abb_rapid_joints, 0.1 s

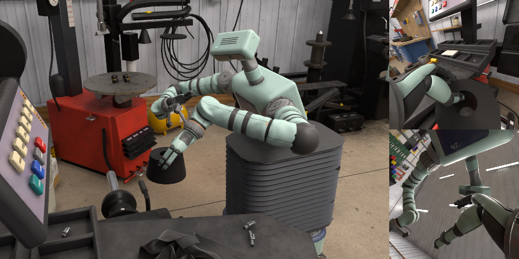R joints 74 62 -51 115 8 60 -29, 484 -14 924, 29 90 33, -87 10 49, 81, tips 13 -10 103, 18 89 104, 3 90 105. L joints 84 97 -42 116 -155 96 -90, 654 372 882, 54 -21 -82, -48 -87 -9, 24, tips 12 -21 104, 19 -56 105, 4 -59 105. Torso joints 38. Camera 878 1278 1403, -30 -86 -41, -95 33 1
T_ROB_R: MoveAbsJ [73.9,61.8,-50.6,115.0,8.0,60.4,-29.0], vmax, fine, tool0;
T_ROB_R: g_MoveTo 80.6;
T_ROB_R: Set_thumb [12.6,-10.4,103.3];
T_ROB_R: Set_index [17.8,89.0,104.3];
T_ROB_R: Set_middle [3.4,89.7,105.3];
T_ROB_L: MoveAbsJ [84.4,96.7,-41.8,116.5,-155.4,95.5,-90.1], vmax, fine, tool0;
T_ROB_L: g_MoveTo 23.7;
T_ROB_L: Set_thumb [12.1,-21.3,104.4];
T_ROB_L: Set_index [18.7,-55.8,105.0];
T_ROB_L: Set_middle [3.7,-59.4,105.2];
Set_torso [37.7];

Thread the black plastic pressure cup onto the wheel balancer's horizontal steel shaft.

T_ROB_R: MoveAbsJ [72.4,59.8,-51.2,114.2,13.4,58.2,-26.5], vmax, fine, tool0;
T_ROB_R: Set_thumb [12.6,-10.3,103.3];
T_ROB_R: Set_middle [3.4,89.6,105.3];
T_ROB_L: MoveAbsJ [87.4,93.1,-42.1,119.9,-153.9,95.6,-92.4], vmax, fine, tool0;
T_ROB_L: g_MoveTo 8.9;
T_ROB_L: Set_thumb [19.7,-60.0,84.8];
T_ROB_L: Set_index [16.5,-30.1,93.2];
T_ROB_L: Set_middle [3.4,-45.2,99.9];
